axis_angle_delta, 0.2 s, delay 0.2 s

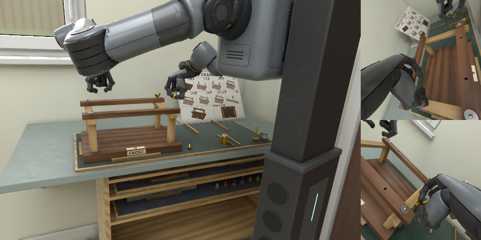R 380 92 220, 13 4 -99, 99 4 13, 2, tips 17 31 107, 25 56 109, 6 44 66, -13 41 59. L 518 341 238, -1 1 -100, -36 93 1, 14, tips 17 -25 108, 26 -67 109, 6 -44 75, -13 -40 67. Base. Camera -419 670 432, 76 -58 -29, -60 -80 4

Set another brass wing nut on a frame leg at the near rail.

right position: -1.1 1.9 -1.1; rotation: 0.46 0.16 0.87 0.8; gripper: 0.0; thumb: 0.1 0.4 -0.1; index: -0.1 -0.4 -0.2; middle: 0.0 0.0 0.0; ring: 0.0 0.0 0.0
left position: 0.0 -0.1 0.0; gripper: 1.4; thumb: 0.0 0.0 0.0; index: 0.0 0.0 0.0; middle: 0.0 0.0 0.0; ring: 0.0 0.0 0.0
base: 0.0 0.0 0.0
